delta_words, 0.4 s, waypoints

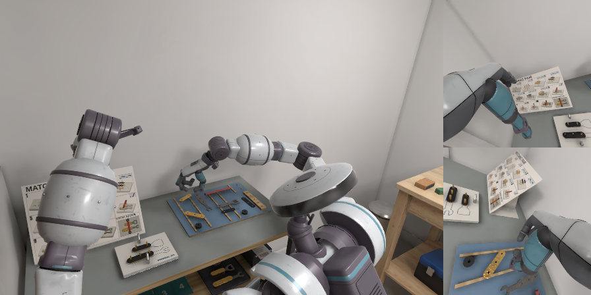R -118 744 1186, -2 100 1, -100 -2 10, 11, tips 24 35 133, 26 80 135, 8 54 93. L -366 434 793, -11 97 23, 71 24 -67, 119, tips 22 14 152, 30 -130 154, 6 -130 154. Base. Camera 884, 1 40 92, 100 -3 0

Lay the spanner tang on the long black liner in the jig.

R right 44 down 9 away 64 ccw 17 close 1t500500500i500500500m500501500 L down 1 tipaway 0 B499500500
